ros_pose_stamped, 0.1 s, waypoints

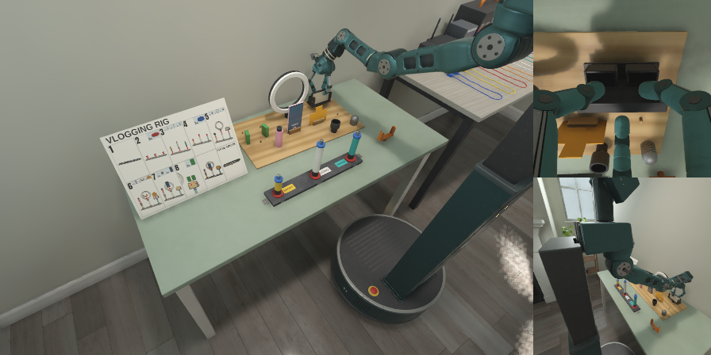R 668 30 102, -1 -1 -100, -55 -84 1, 43, tips 0 -30 152, 26 15 153, -26 15 152. Base. Camera -229 865 846, 56 -34 -76, -51 -86 0
pose: {position: {x: 0.6681, y: 0.0302, z: 0.1017}, orientation: {x: 0.959, y: -0.285, z: -0.002, w: 0.004}}
gripper: {position: 0.0433}
thumb: {thumb_x: 0.0000, thumb_y: -0.0304, thumb_z: 0.1524}
index: {index_x: 0.0257, index_y: 0.0149, index_z: 0.1526}
middle: {middle_x: -0.0257, middle_y: 0.0148, middle_z: 0.1525}
base: {forward: 0.0000, left: 0.0000, turn_left: 0.000}

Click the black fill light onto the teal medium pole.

pose: {position: {x: 0.6681, y: 0.0302, z: 0.0937}, orientation: {x: 0.959, y: -0.283, z: 0.002, w: -0.001}}
gripper: {position: 0.0446}
index: {index_x: 0.0258, index_y: 0.0154, index_z: 0.1527}
middle: {middle_x: -0.0257, middle_y: 0.0154, middle_z: 0.1526}
